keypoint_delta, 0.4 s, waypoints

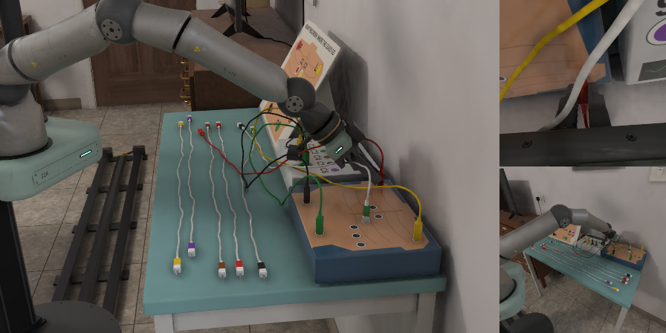R 233 492 1089, 69 72 -6, 9 0 100, 11. Base. Camera 567, -1 39 92, 100 3 0

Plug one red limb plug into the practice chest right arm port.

R499501499499500486502500516 B500500501
